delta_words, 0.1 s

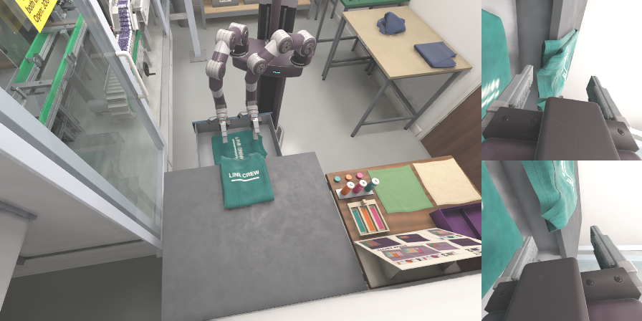R -110 1120 843, 13 23 -96, 3 -97 -23, 88. L 81 1117 865, 12 24 -96, 4 -97 -23, 88. Base. Camera 1302, -1 85 52, 100 1 0

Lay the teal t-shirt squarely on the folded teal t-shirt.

R left 4 down 18 near 22 tipnear 2 ccw 1 L left 4 down 18 near 20 tipnear 2
